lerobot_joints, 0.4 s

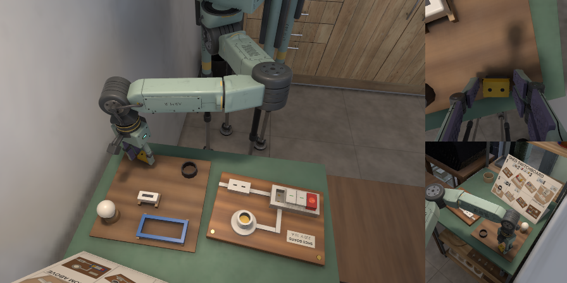R joints -53 100 85 111 79 91 -62, 683 -30 830, 0 0 -100, 5 -100 0, 51. Torso joints 581. Base. Camera 947 376 1476, -52 -30 -80, -49 87 -1
{"j1.pos": -52.8, "j2.pos": 100.2, "j3.pos": 85.3, "j4.pos": 111.4, "j5.pos": 79.0, "j6.pos": 90.6, "j7.pos": -62.0, "grip.pos": 43, "t1.pos": 580.7, "forward.pos": 0.0, "left.pos": 0.0, "turn_left.pos": 0.0}

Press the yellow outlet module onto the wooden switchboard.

{"j1.pos": -52.8, "j2.pos": 99.1, "j3.pos": 84.9, "j4.pos": 111.5, "j5.pos": 79.7, "j6.pos": 91.1, "j7.pos": -62.1, "grip.pos": 0, "t1.pos": 580.4, "forward.pos": -0.2, "left.pos": 0.1, "turn_left.pos": 0.0}
